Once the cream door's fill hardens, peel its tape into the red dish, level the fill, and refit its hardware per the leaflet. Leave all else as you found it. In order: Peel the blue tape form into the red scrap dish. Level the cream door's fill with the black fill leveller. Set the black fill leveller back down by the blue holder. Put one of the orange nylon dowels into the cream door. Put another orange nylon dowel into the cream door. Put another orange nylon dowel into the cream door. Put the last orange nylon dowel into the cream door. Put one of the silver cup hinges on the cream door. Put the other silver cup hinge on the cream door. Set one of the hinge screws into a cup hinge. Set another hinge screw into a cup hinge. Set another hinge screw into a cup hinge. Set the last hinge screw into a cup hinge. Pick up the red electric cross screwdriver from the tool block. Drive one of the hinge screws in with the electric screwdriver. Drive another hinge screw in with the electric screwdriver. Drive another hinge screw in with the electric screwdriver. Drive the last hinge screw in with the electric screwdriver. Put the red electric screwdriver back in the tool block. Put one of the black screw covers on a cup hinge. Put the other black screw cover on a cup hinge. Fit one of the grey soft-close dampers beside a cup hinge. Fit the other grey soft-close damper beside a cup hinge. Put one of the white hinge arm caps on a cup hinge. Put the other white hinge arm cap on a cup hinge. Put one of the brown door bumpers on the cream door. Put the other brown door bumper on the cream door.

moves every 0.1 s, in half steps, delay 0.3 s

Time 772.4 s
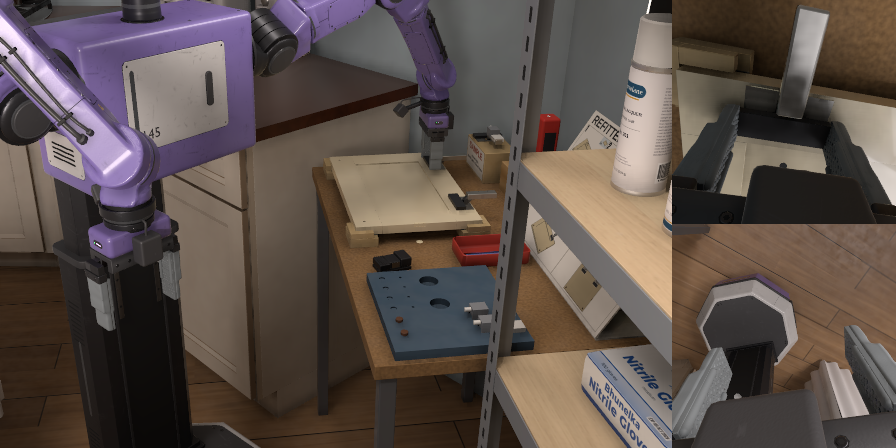C526 R438642478500600500433500425094e384523484 L560677705500600500515500401070e526563658

L499500501
L499498501
L499498501500500500510
hold
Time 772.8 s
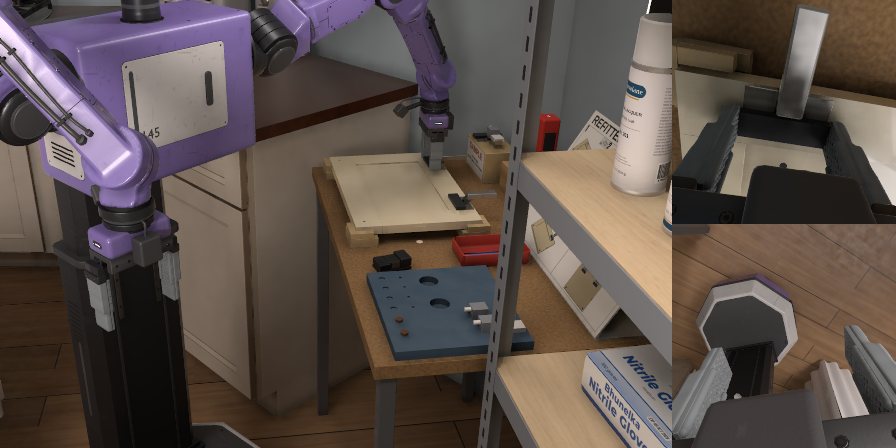C526 R438642478500600500433500425094e384524484 L560678705500600500515500401070e526562658

L500498500
hold
hold
hold
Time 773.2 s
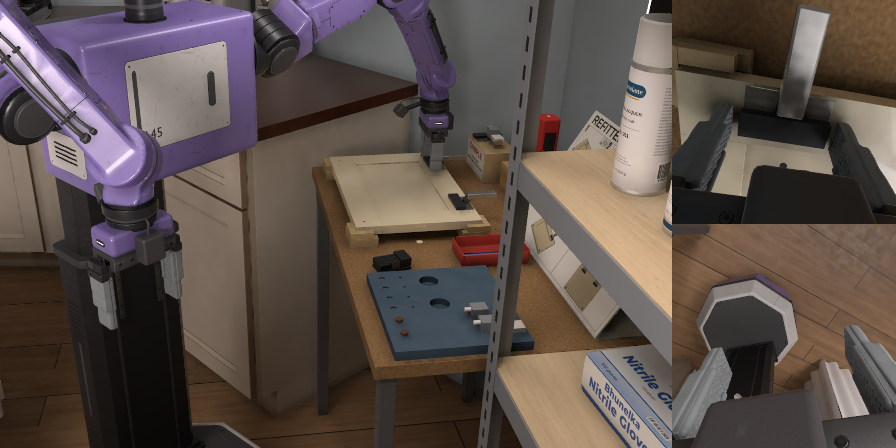C526 R439641479500600500433500425094e384524484 L560677705500600500515500401080e526562658

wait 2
L500472497
L500446489500500500497
L503426458
L500426421499500501497
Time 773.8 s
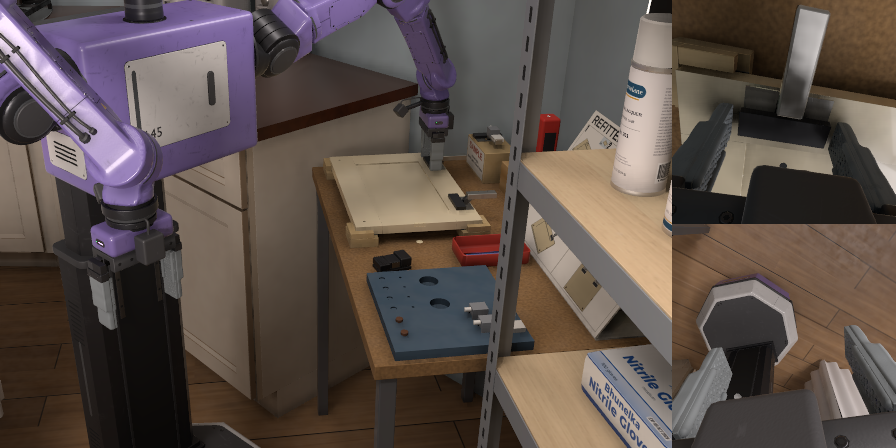C526 R439641479500600500433500425094e384524484 L560677705500600500515500401080e526561658

L502440387
L502460364500500503496
L504478354
L502492350500500500497
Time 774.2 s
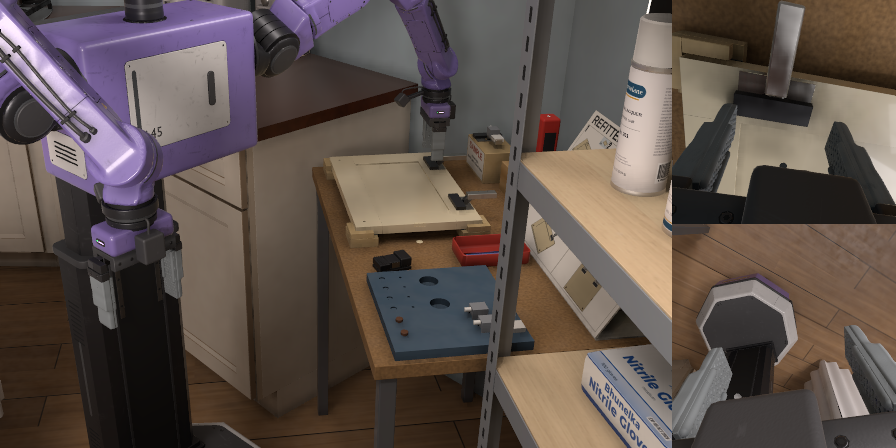C526 R439641479500600500433500425094e384523484 L561667698501600500515500401074e525550650

L504498349
L502500347499500501497
L502500347499500501500
L504500349499500501496
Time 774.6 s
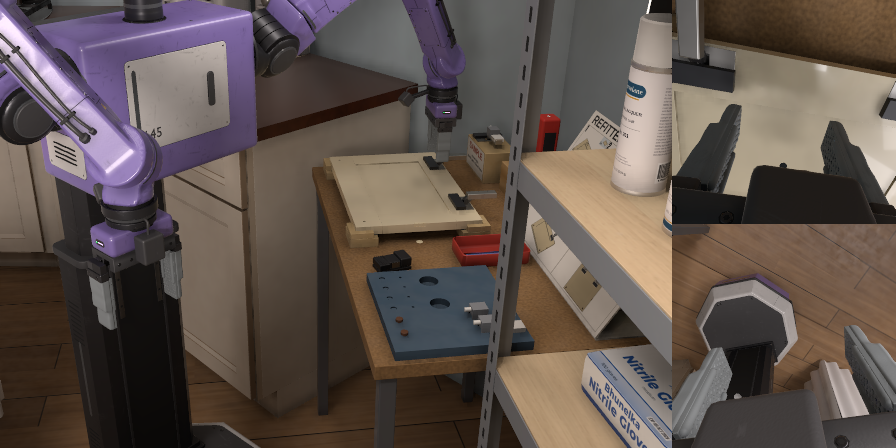C526 R439641479500600500433500425094e384523484 L561663677500600501515501401067e526541637

L504500349
L504500349499500501497
L502500350
L504500349500500500496
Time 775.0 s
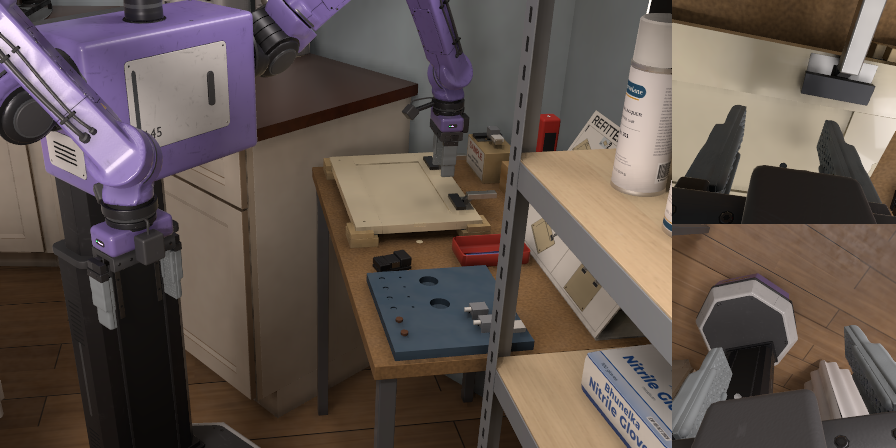C526 R439641479500600500433500425094e384523484 L562663654500600500515500401060e526537624

L504500349e486496398
L504500349500500500497e483500398
L504500349e478504400
L502500347499500501497e474508404
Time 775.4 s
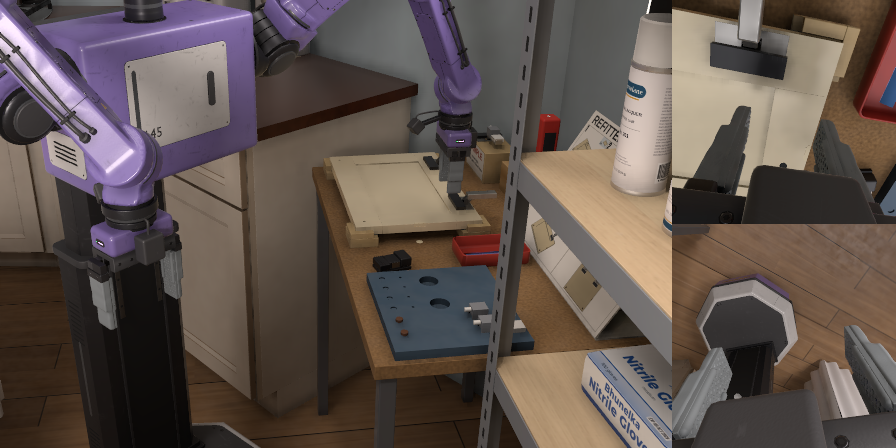C526 R439641479500600500433500425094e384523484 L563663631500600501515501401053e525536609

L504502349e470512405
L504500349497500500496e467516408
L504500349
L504500349497500500497
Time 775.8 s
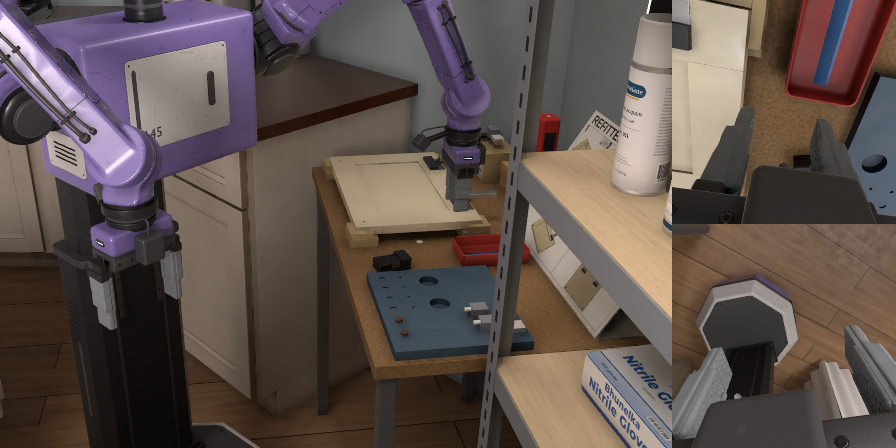C526 R439642479500600500433500425094e384523484 L563663608500600501516501401047e521537594

L504500349
L504502349500502500496
L504502349
L504504349500500500497
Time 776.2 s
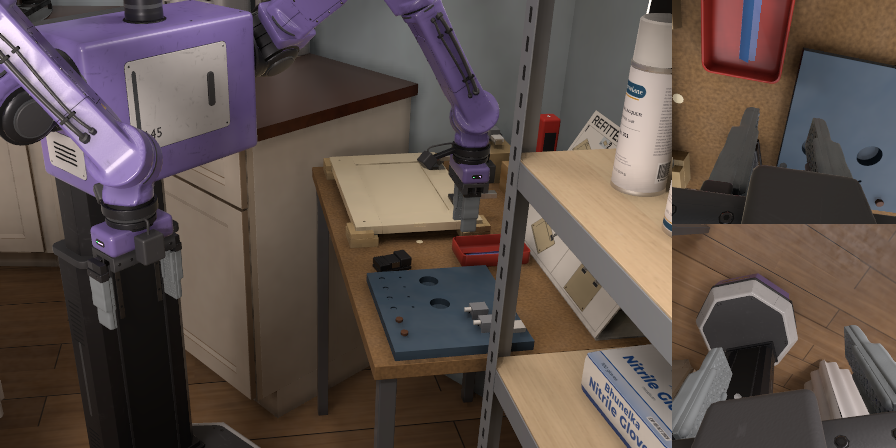C526 R439641479500600500433500425094e384524484 L564663585500600500516500401040e515540580

L502514353
L502524361
L502540393
L501548425
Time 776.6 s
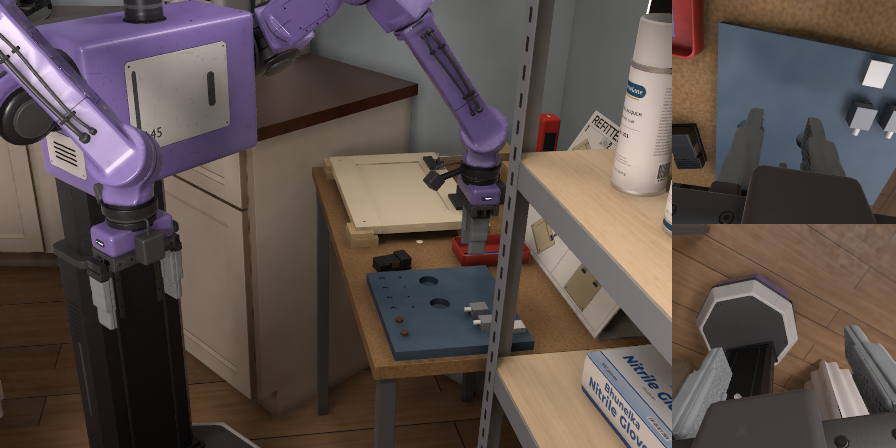C526 R439641479500600500433500425094e384524484 L565664562500600501515501401033e510546569

L500540460
hold
hold
L500504500
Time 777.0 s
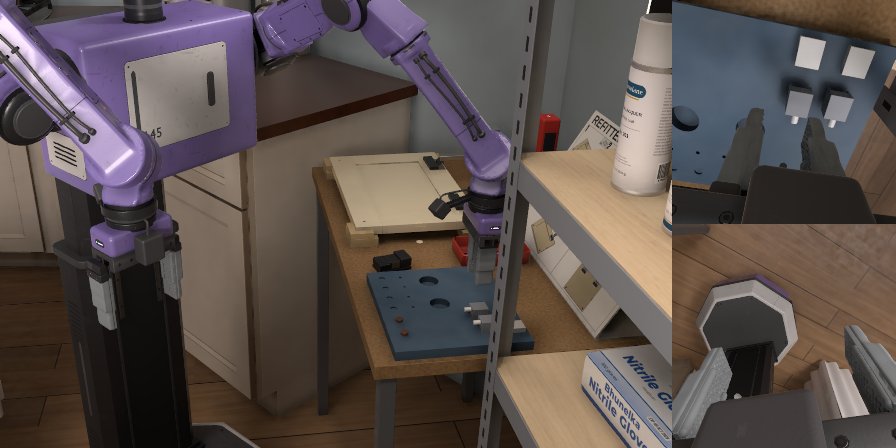C526 R439642479500600500433500425094e384524484 L565669546499600501516501401033e510555563

hold
hold
L500520500
L500540500
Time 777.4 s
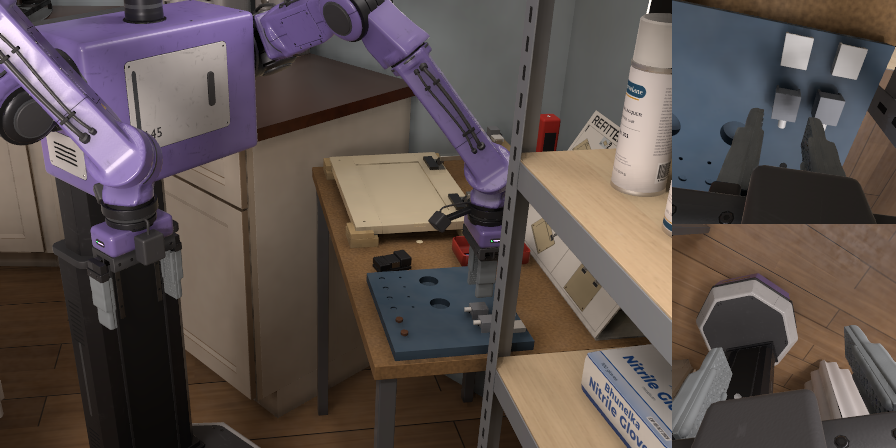C526 R439641479500600500433500425094e384524484 L565671545500600500516500401033e511556563

L500556500
L501558499
L501546499
L500530500e506524494
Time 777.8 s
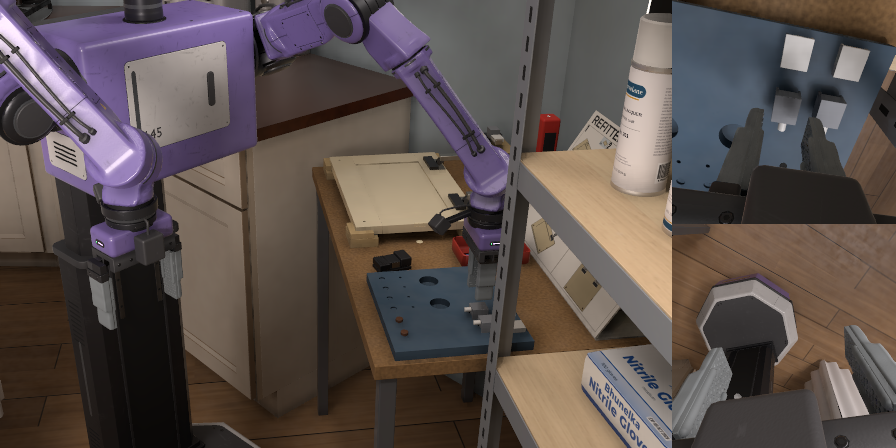C526 R439641479500600500433500425094e384524484 L565675545499600500516501401033e512559563

Le500512494
hold
hold
L500500500499500499467
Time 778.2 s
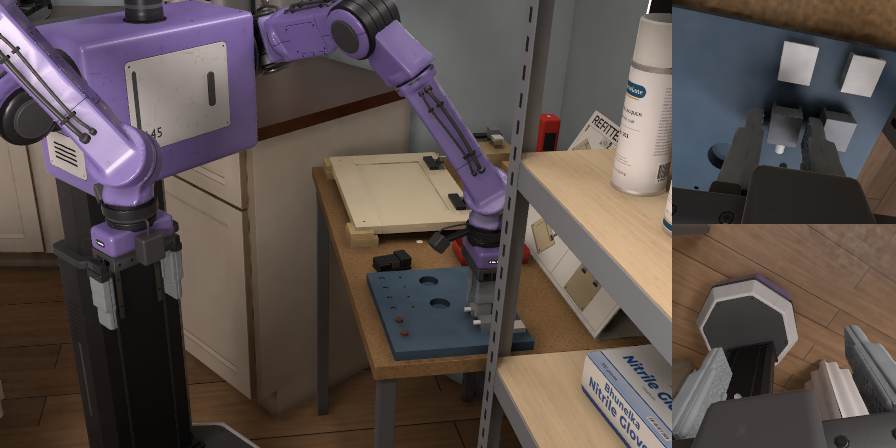C526 R439641479500600500433500425094e384524484 L565682544499600501516501401033e514563562

hold
L500500500
hold
hold
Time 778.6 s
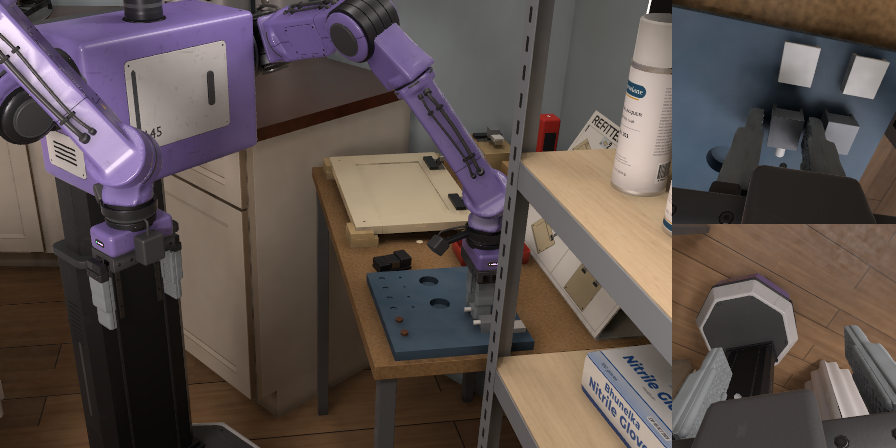C526 R439642479500600500433500425094e384523484 L565682544500600500516500401023e513563562

hold
L500474503
L501446507
L503416528
L506402554
